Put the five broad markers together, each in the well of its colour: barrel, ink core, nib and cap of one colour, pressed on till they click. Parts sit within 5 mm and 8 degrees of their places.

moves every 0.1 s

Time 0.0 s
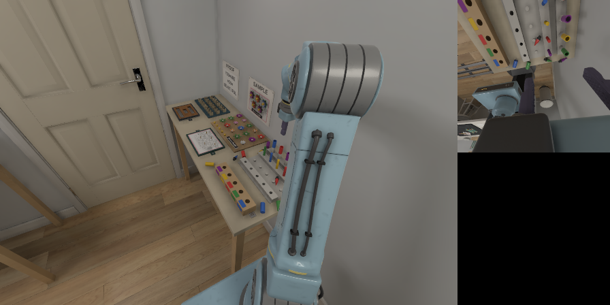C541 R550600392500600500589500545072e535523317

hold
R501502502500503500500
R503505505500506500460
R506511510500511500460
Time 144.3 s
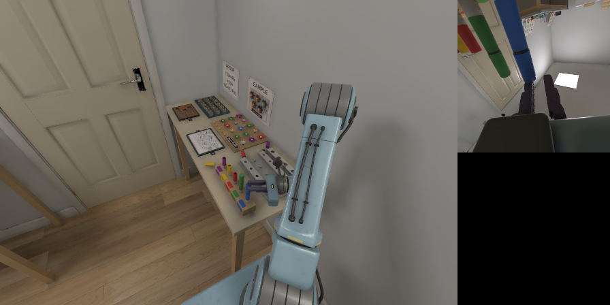C541 R517631360400505505495501400015e554548349

R502497500499500497500
R501494500
R500493502
R500496511
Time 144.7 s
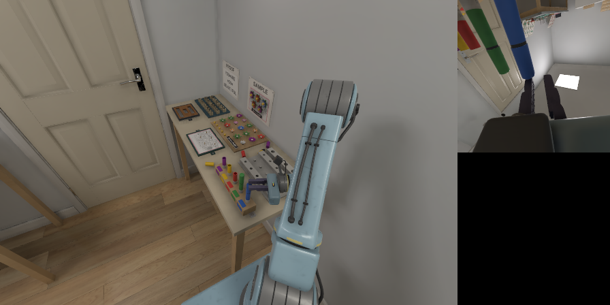C541 R517628360400507505495500400015e553545346

R501499519500500500519
R501500514
hold
R500500500
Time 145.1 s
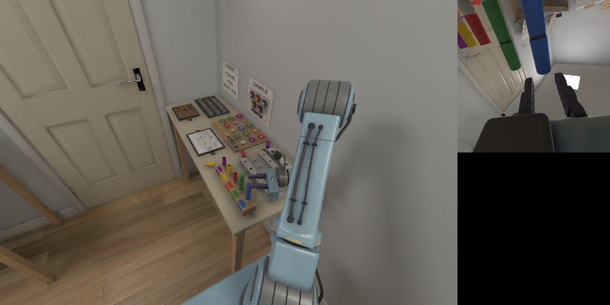C541 R517628365400507505495500400035e552546347

R500501500
R500505500
R500511500
R500516500
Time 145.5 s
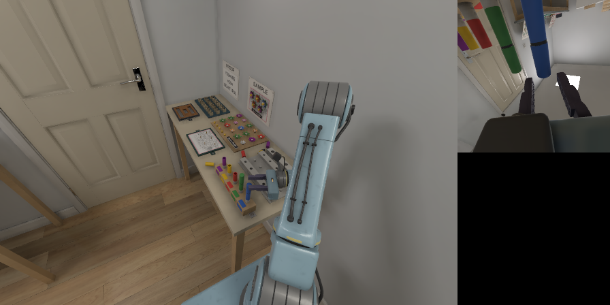C541 R517630365400507505495500400034e553548349

R500518499
R499513497
R499508494
hold
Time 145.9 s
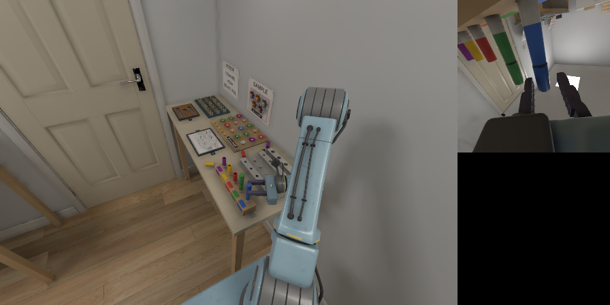C541 R517636364400507505495500400034e554553352

R500501498
hold
R500500500500500500477
hold
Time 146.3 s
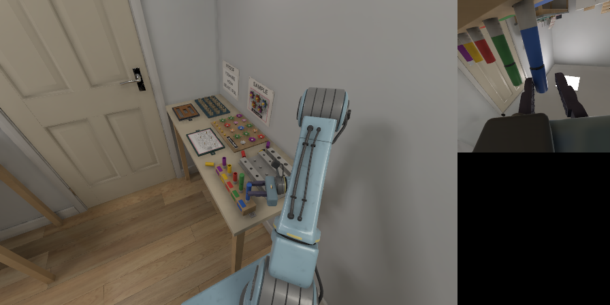C541 R517636363400507505495500400027e554553352

hold
hold
hold
hold
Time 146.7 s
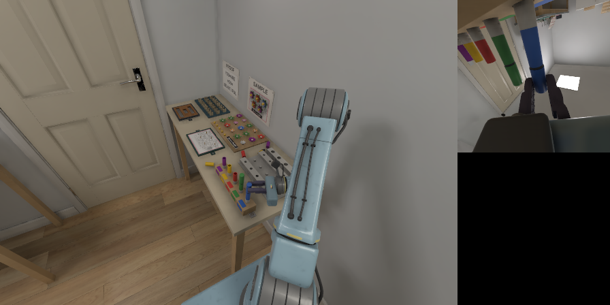C541 R517636363400507505495500400018e554553352

R500498500
R500495500500500500490
R500494499
hold
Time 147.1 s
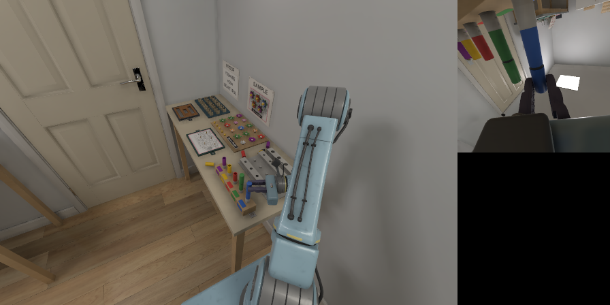C541 R517634363400507505495500400018e554551351

R500499500
hold
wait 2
R500503500
R500506500
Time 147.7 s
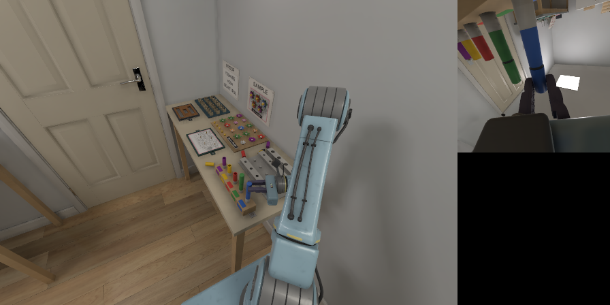C541 R517635363400507505495500400018e554551351

R500506500
R500503500500500500510
R500501500500500500508
hold
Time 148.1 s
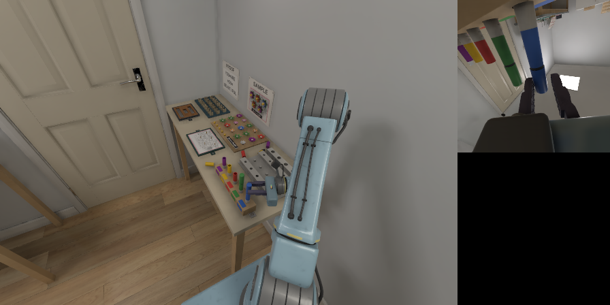C541 R517636363400507505495500400026e555553352

hold
R501499500
R505494501
R509488502
R511487502500499499500
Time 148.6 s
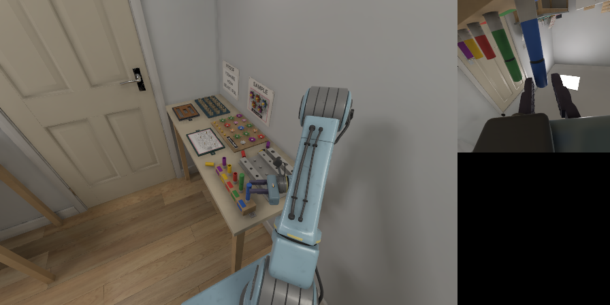C541 R519634364400507505495500400026e555551350

R510490503500498498500
R507495508500493495500
R504501513500488492530
R503506519501483488500
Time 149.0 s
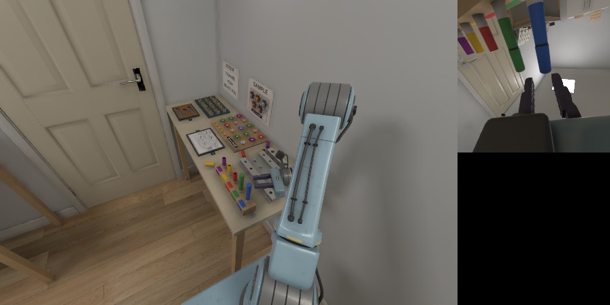C541 R522632367401514495505500400030e553548349

R504509523502479485500
R504510526504476484500
R505511528505475483500
R506511529507476483500
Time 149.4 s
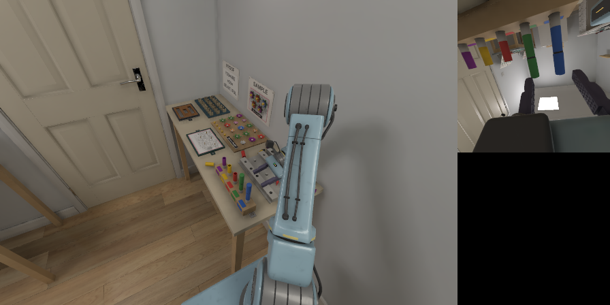C541 R525636378414537464539500408056e545551354

R505512529509476484500
R506512529510475486500
R506512530511475486500
R506511530512476487500
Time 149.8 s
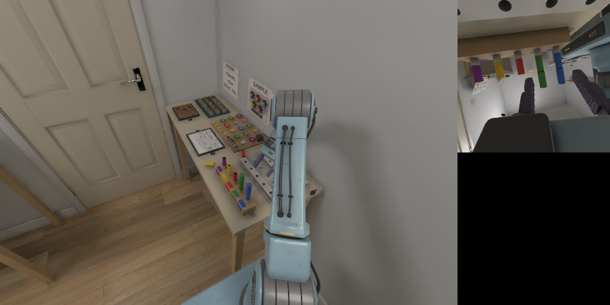C541 R527641391443560444570500428056e538557360

R505511530514475489500
R506512532515475490500
R506512533515475491500
R506511533516475493500
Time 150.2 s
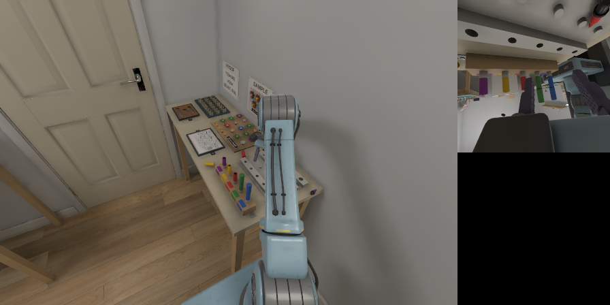C541 R530645405475579444591500458056e531563364

R506511533517475495500
R506511533517475496500
R505512534518475498500
R504513534518475500500
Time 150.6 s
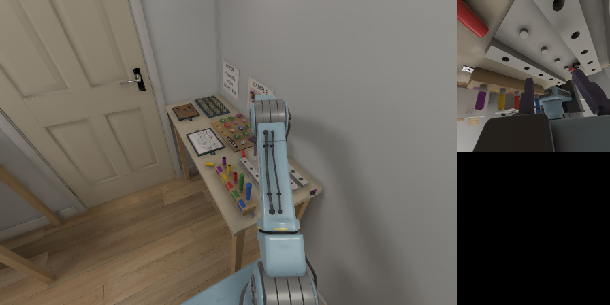C541 R532650419498592461600500494056e527567366

R504512535518474501500
R503512535517475502500
R503512533517476504500
R503512527514480505500
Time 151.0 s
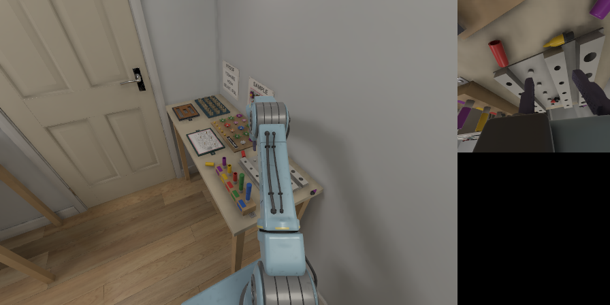C541 R534655435504599487595500531056e529569368

R502510522511484504500
R501509515507489503500
R500507509504493503500
R500505504503496502500
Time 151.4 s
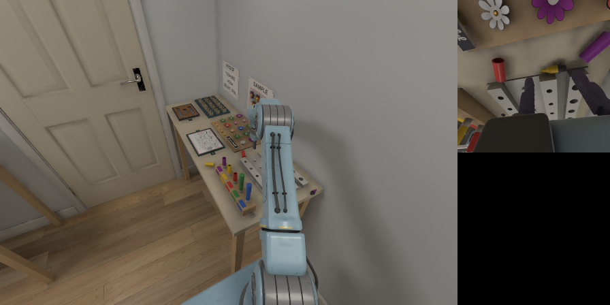C541 R534659442501600498588500547056e532572369

R500504502
hold
hold
hold
hold
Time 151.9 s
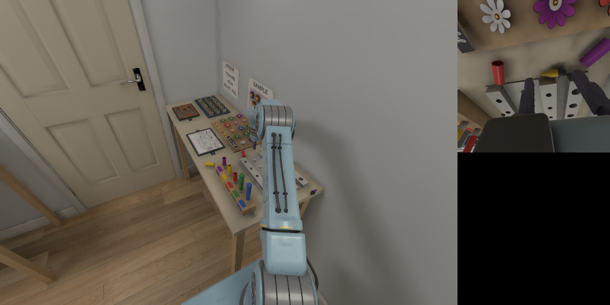C541 R534660442500600500587500549056e533572369

hold
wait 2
R504505498
R508510496500499500500
R507515496
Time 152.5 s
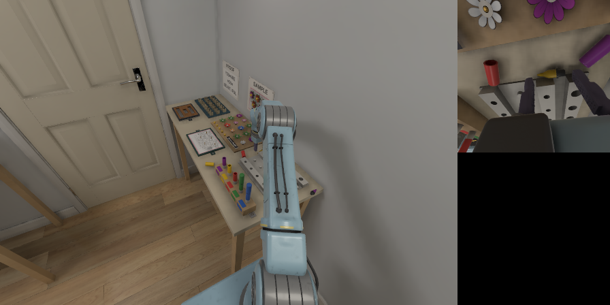C541 R536662441500600500587500549056e534573369

R502517498
R500514500
R501508501
R502504501
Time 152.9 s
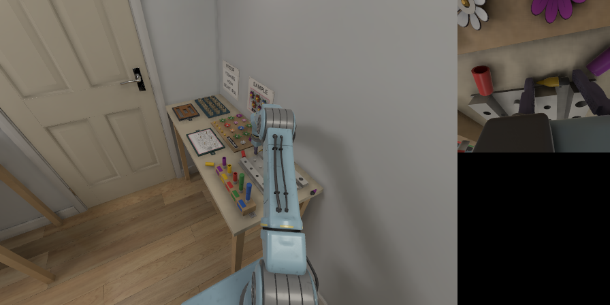C541 R536667441500600500587500549056e534575370

R503501501
hold
hold
R500500501500500500488
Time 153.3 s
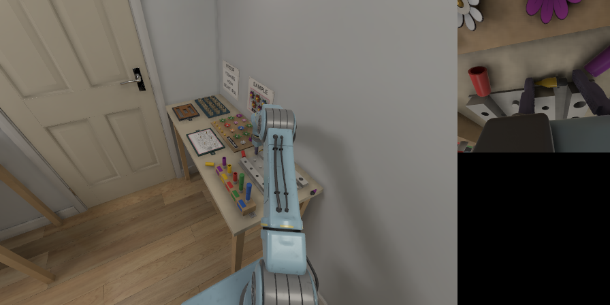C541 R537667441500600500587500549056e535576371

hold
R500500500
hold
R500500500500500500496
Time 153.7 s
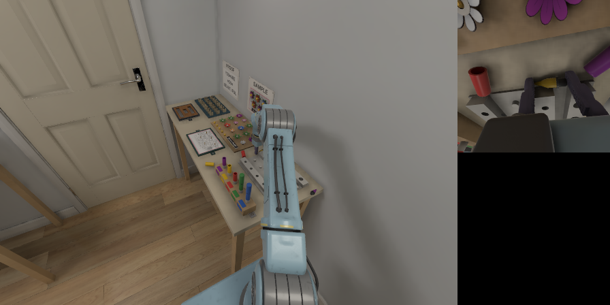C541 R537667441500600500587500549046e535576371

R500500500
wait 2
R500495500500498500500
R500491501500495500500
R500490502500489500500
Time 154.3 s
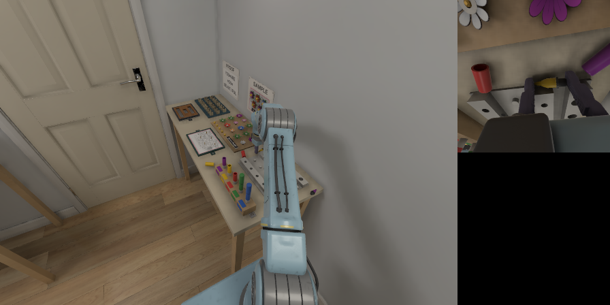C541 R537665442500600500585500552046e535575370

R499493504500483500500
R498494505500477500500
R498495506500474500500
R499500505500478500500
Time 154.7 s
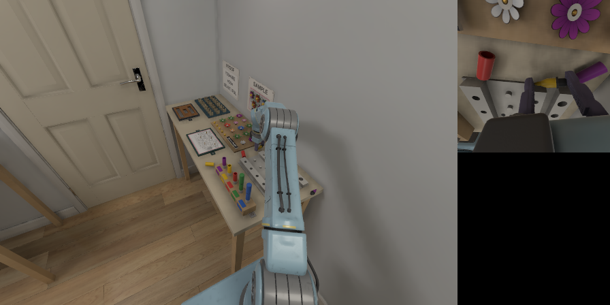C541 R536663444500600500564500576046e537576370

R499504503500484500500
R499508501500491500500
R500510501500496500500
R501509501
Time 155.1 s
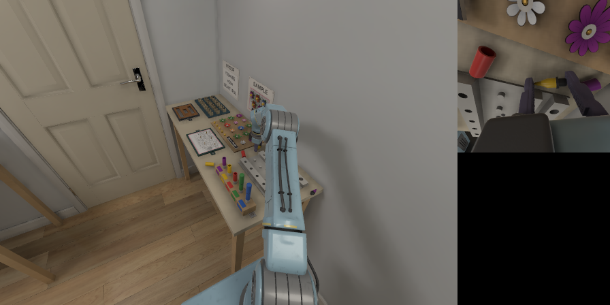C541 R536666444500600500551500586046e538579371

R500505501
R500502500
hold
hold
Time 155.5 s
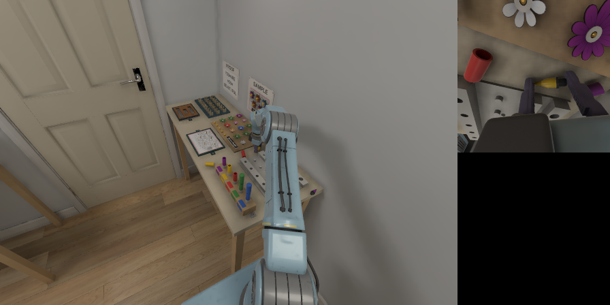C541 R536667445500600500551500586046e538579372

hold
R500500500500500500510
R500500500500500500508
hold
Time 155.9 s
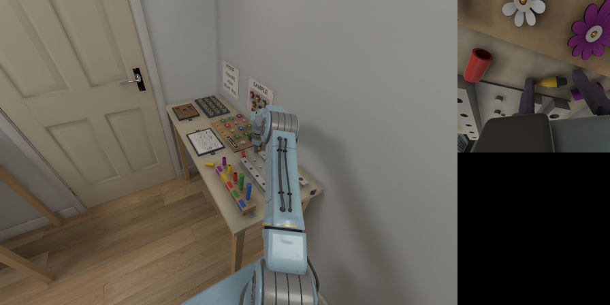C541 R536667445500600500551500586054e538579372

hold
R499496499
R499489498
R499485499500502500500
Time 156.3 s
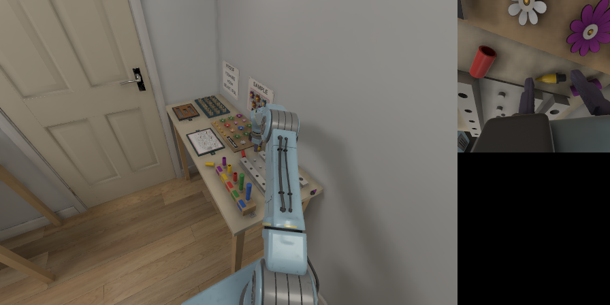C541 R536664444500600500551500586054e538578371

R499488500501506501500
R499492502501511502469
R501493504502518503500
R500494505503524503500
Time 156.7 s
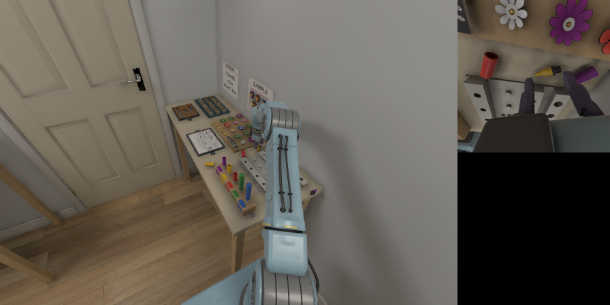C541 R536660445497600503568500573037e538575370

R500495505504527504500
R499496506505529504500
R501496507506530503500
R500496506506529502500
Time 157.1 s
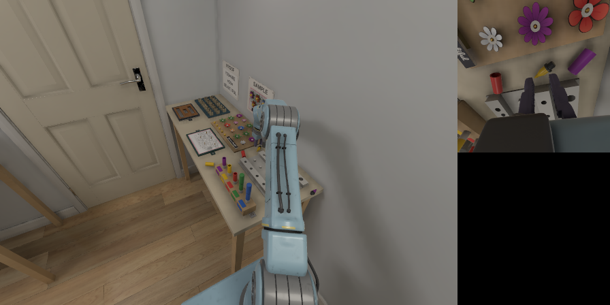C541 R536659448495599513593500537023e536572369

R500496506506529502500
R501497506506529501500
R501497506506529501500
R502498506506529500500
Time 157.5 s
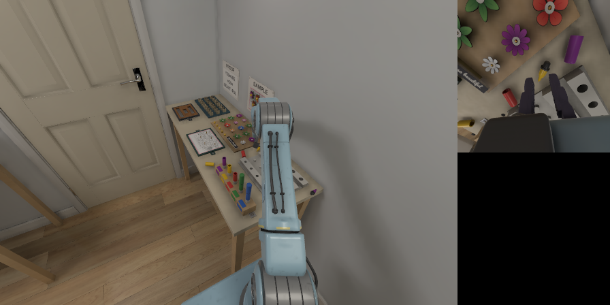C541 R536657451501598522600500494023e531569368

R502499506506529499500
R501500506505527499500
R501501505504524499500
R502503504503518499500
